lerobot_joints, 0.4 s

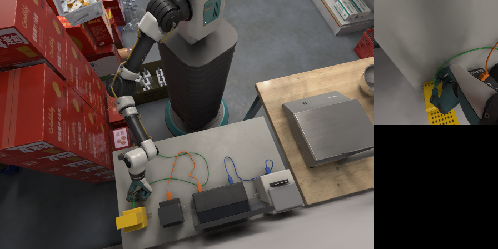R joints -5 53 78 25 -43 -97, 407 -701 893, 45 -85 -27, 27 42 -86, 1, tips 18 35 106, 20 57 107, 6 45 63, -10 43 56, -22 42 51. Torso joints 408. Base. Camera 578 -508 1844, -31 21 -93, 62 79 -3
{"j1.pos": -4.9, "j2.pos": 52.8, "j3.pos": 78.1, "j4.pos": 25.1, "j5.pos": -42.8, "j6.pos": -96.6, "grip.pos": 1, "thumb_x.pos": 18.0, "thumb_y.pos": 34.9, "thumb_z.pos": 105.8, "index_x.pos": 19.9, "index_y.pos": 57.3, "index_z.pos": 107.5, "middle_x.pos": 6.2, "middle_y.pos": 44.8, "middle_z.pos": 62.9, "ring_x.pos": -9.8, "ring_y.pos": 43.0, "ring_z.pos": 56.0, "little_x.pos": -22.2, "little_y.pos": 41.5, "little_z.pos": 50.5, "t1.pos": 408.5, "forward.pos": 0.0, "left.pos": 0.0, "turn_left.pos": 0.0}

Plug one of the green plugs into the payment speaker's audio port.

{"j1.pos": -2.2, "j2.pos": 51.6, "j3.pos": 76.2, "j4.pos": 25.3, "j5.pos": -43.3, "j6.pos": -99.2, "grip.pos": 0, "thumb_x.pos": 18.0, "thumb_y.pos": 45.9, "thumb_z.pos": 100.7, "index_x.pos": 20.9, "index_y.pos": 46.3, "index_z.pos": 101.5, "middle_x.pos": 6.2, "middle_y.pos": 44.8, "middle_z.pos": 62.8, "ring_x.pos": -9.9, "ring_y.pos": 43.1, "ring_z.pos": 55.8, "little_x.pos": -22.0, "little_y.pos": 41.6, "little_z.pos": 50.4, "t1.pos": 408.5, "forward.pos": 0.0, "left.pos": 0.0, "turn_left.pos": 0.0}
